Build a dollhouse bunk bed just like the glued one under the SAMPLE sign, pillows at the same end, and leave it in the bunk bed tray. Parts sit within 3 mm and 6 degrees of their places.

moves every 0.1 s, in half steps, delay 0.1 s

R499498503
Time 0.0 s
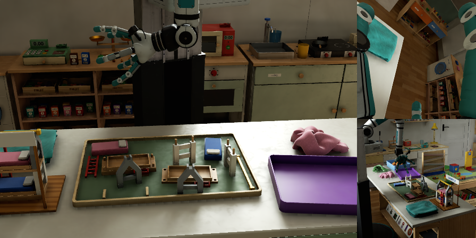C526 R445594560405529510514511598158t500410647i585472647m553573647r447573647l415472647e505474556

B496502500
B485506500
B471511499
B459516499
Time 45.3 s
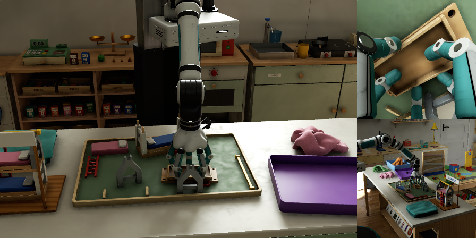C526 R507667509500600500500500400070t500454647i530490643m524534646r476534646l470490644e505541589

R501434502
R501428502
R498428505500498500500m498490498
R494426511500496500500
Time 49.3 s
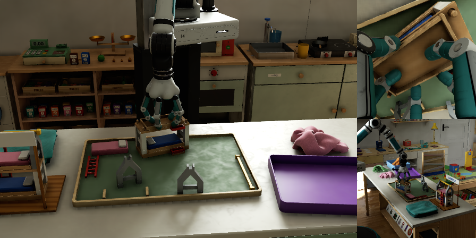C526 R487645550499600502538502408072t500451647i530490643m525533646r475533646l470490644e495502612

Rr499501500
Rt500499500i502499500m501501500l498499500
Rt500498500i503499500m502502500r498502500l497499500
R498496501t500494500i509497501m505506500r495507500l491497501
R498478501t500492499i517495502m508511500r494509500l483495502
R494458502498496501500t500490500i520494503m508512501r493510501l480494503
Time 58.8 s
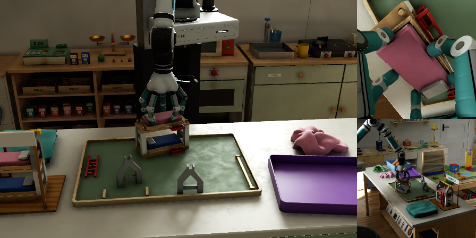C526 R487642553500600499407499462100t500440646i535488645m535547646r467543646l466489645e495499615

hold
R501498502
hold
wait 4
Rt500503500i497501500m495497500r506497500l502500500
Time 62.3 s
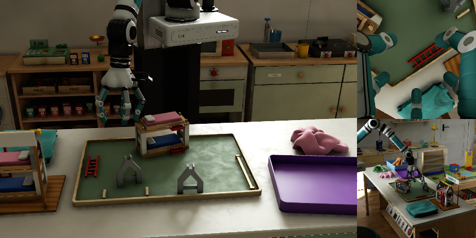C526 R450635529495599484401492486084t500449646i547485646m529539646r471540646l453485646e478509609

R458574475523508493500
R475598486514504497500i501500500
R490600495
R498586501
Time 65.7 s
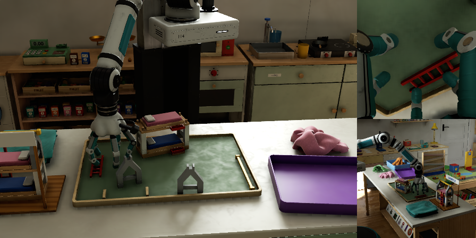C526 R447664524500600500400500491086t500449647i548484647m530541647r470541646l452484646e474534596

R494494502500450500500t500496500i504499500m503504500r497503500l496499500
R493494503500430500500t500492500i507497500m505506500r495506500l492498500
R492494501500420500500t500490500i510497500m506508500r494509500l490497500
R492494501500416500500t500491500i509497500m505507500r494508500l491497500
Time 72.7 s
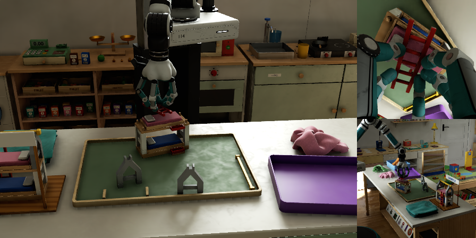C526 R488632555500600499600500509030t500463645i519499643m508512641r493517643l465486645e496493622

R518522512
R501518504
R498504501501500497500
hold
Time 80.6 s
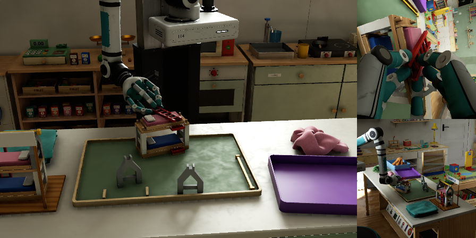C526 R479640566564531430436471429027t500476647i515495645m509513645r487520648l484495646e449520620

Ri495502496r506488493
Ri497501498m499498498r504488494
Rt500509496i499500500m500499500r503487494l501500500
hold
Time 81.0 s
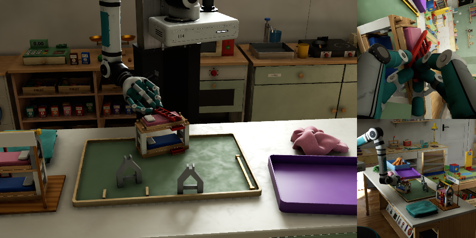C526 R479640566564531430436471429023t500477646i511496641m506510641r489520647l489497641e449520620

R501496502
R501478502
R501458502
R503442501502500499500
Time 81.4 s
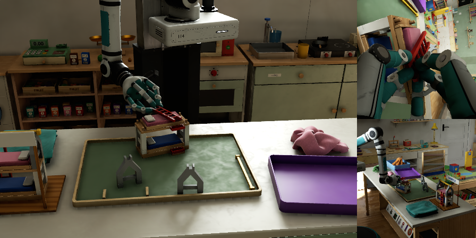C526 R479638565564531430436471429023t500476646i511496642m506510642r488519647l489496641e450516621

R503432501503498497500
R505422496509492495500
R509420490514486492500
R514432482526476490500r503486494
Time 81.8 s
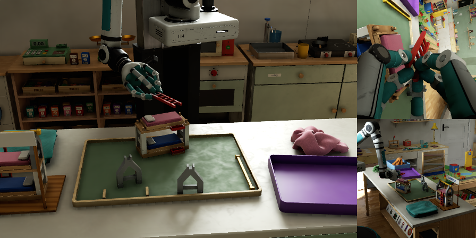C526 R479625565566532432437474426023t500476646i511496642m506510642r488519647l489496641e456507626

R517452476539470491500
R519472471548468496500
R521486471553470505500
R523492472554472513500
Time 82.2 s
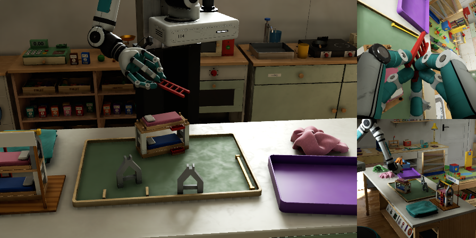C526 R483614561579543457453499412023t500476647i511496642m506510642r486519647l489496641e465499628

R525494471555476521500
R525496471555482530500
R525496471551488538500
R526494473548494546500
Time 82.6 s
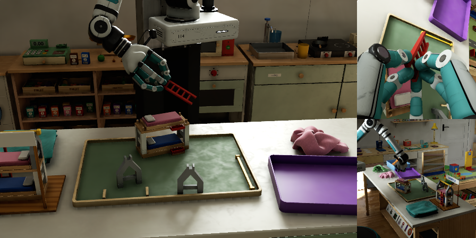C526 R489614555573569497466533412023t500476647i511496642m506510642r486518647l489496641e477499620

R528494474544498552500
R528496474539504556500
R528496474531508559500
R527496477525512563500
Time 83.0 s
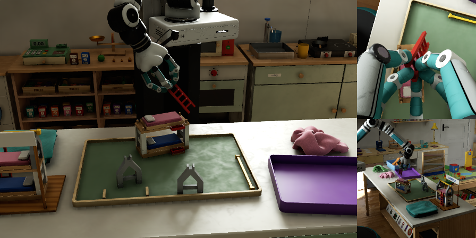C526 R494614550542588522451542424023t500476647i511496642m506510642r486518647l489496641e490499615

R528498478516514564500
R530498478506516566500
R526502479500516562500
R516512487499512541500
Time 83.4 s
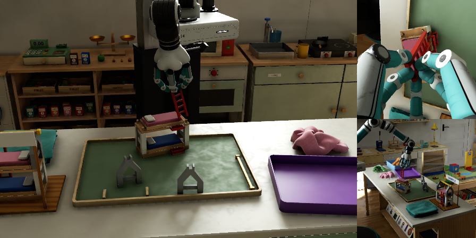C526 R498614544500596528428520433023t500476647i511496642m506510642r486518647l489496641e502500613

R507524495499506520500
R500518500
hold
hold
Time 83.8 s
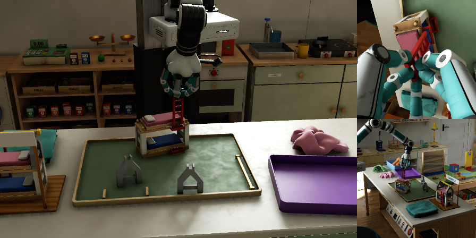C526 R500618543487595528423509436023t500476647i511496642m506510642r486518647l489496641e505502611

hold
hold
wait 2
R496498501
hold
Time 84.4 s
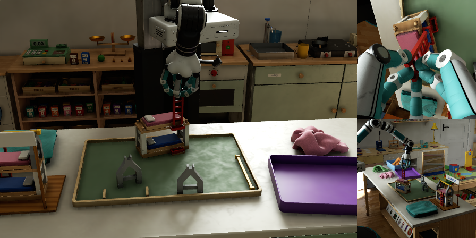C526 R500618543488595528423509436023t500476647i511496642m506510642r486518647l489496641e505502611

hold
hold
R499500503
R499504503497502499500
R497508503
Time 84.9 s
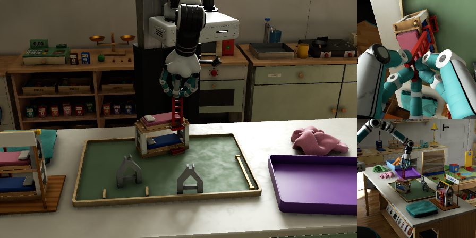C526 R499619543488595528423509437023t500476647i511496642m506510642r486518647l489496641e505502611

R497510503
R499510503
R499510503
R499508503
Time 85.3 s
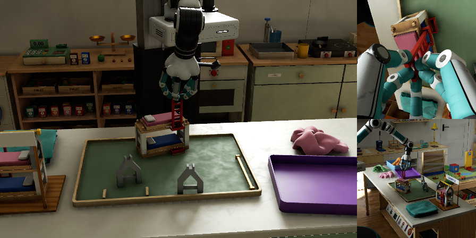C526 R499621543488596527423509437023t500476647i511496642m506510642r486518647l489496641e504503610

hold
R501500502
hold
Rt501510495r505488494
R499504503
R501516502499500498500
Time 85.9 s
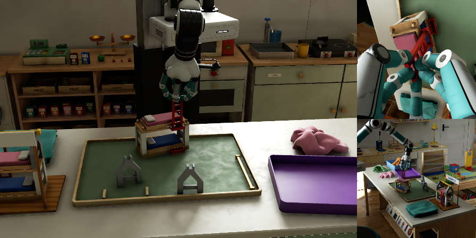C526 R499622543488596527423509437023t500476647i511496642m506510642r486519647l489496641e504503610

R501532502
R501546502
R498554501
R498556501498500501500
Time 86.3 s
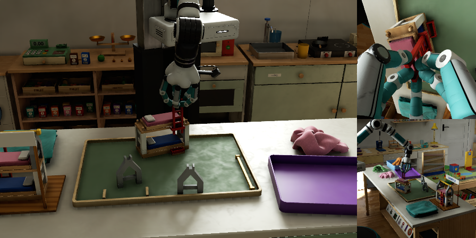C526 R499630543489596527423509437023t500477646i511496642m506510642r486519647l489496641e504508606

R499548503
R501534502
R501520502
hold
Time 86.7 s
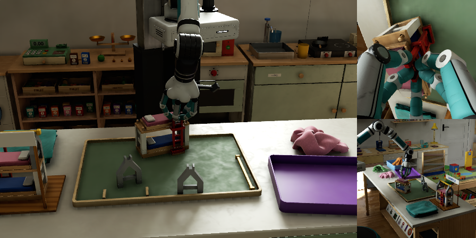C526 R499639543489596527423509437023t500477646i511496642m506510642r486519647l489496641e505511603

R499500503
hold
hold
hold
R501498502501498502500
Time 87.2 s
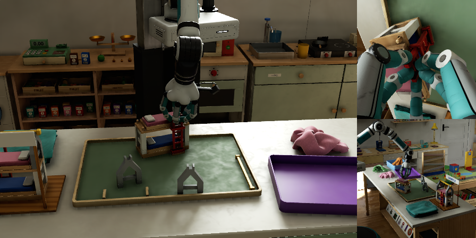C526 R499640543489596527423509437023t500477646i511496642m506510642r486519647l489496641e504512603

R501500502
R499506503
R498510501
R498510501
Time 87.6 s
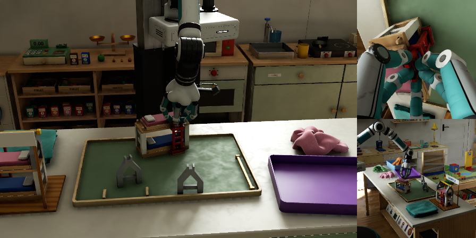C526 R499641544488596527423508436023t500477646i511496642m506510642r486519647l489496641e505512602

R500508500
R499506503
R499504503
hold
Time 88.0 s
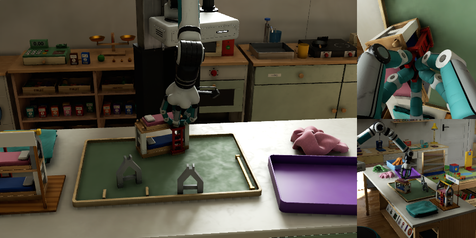C526 R499643543488596527423508436023t500477646i511496642m506510642r486519647l489496641e505514601

hold
Rt501508496r505489495
Rt500503499r502495498
Rt500499500m500501500r499500500
Ri501500500l499500500
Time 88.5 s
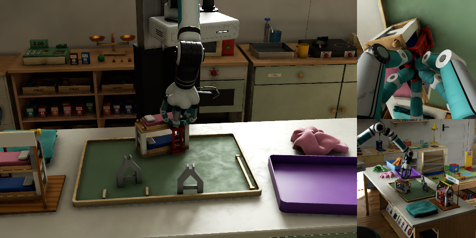C526 R499643543488596527423508436024t500475647i511496642m506510642r485520648l489496641e505514601

Rm501501500r499500500
Rt500499499i502499500m502501500r500501499l498499500
Rt500498499i503499500m502502500r499502499l497499500
R499496503t500495500i508497502m505506502r497504499l492497502
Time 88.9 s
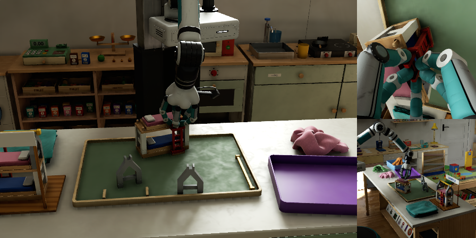C526 R499643543488596527423508436028t500474646i512495642m508511642r485521647l487496641e505514601

R499482503i511497504m507509504r498503500l489497504
R501468502t500498501i511497504m507509504l489497504
R500464500t500501500i509498503m505507503l492497503
R501472502t500501500m503504502l495498502
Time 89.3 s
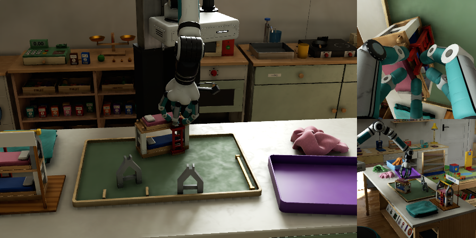C526 R499638543488596527423508436040t500470647i524492646m515521646r483524647l476492645e505511603

R499482503m502503501
Rl498499501
Rm501501500
Ri501500500
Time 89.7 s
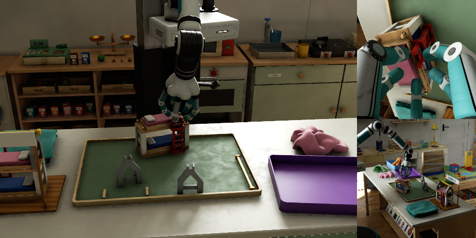C526 R499636543488596527423508436042t500471646i526491646m516523647r483524647l473491646e505510604

R498498501497498499500t500498500i503499500m502502500r499501499l497499500
R493496492488488496500t500495500i506498500m504505500r497504499l494498500
R485492484477474492500t500492500i509497500m505507500r495507500l492498500
R477488473463456488500t500490500i510497500m506509500r494509500l490497500
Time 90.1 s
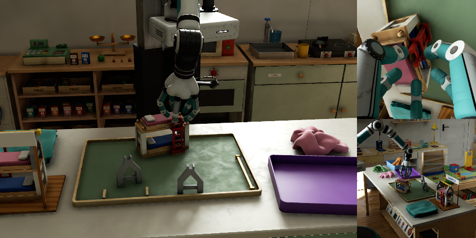C526 R498636541489598518430505429051t500466646i532490646m520527646r480527646l468489646e504507607

R472486466453444490500t500489500i511497500m506509500r494509500l489497500
R468486461451438495500
R466488455455434500500t500496500
R462490452464434507500
